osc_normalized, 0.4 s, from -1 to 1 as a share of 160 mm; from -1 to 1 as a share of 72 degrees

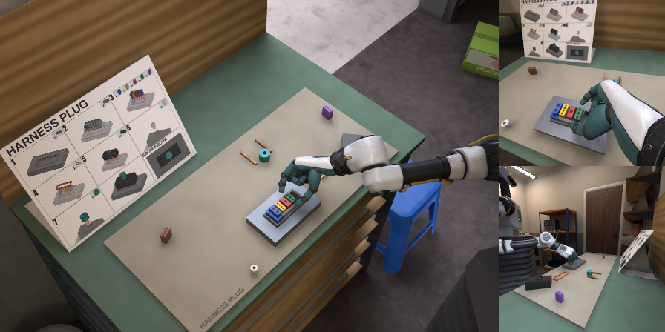R 470 -385 71, 45 44 -78, 70 -72 0, 26, tips 15 18 124, 15 74 126, 7 44 66, -10 42 57, -22 40 53. Base. Camera 589 401 1247, -1 -60 -80, -100 1 1

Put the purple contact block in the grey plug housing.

[0.020, -0.271, 0.240, -0.006, 0.006, -0.001, 0.44, 0.000, 0.007, 0.000, 0.000, 0.000, 0.000, -0.006, 0.000, 0.031, 0.001, -0.007, 0.036, 0.002, -0.005, 0.028, 0.000, 0.000, 0.000]
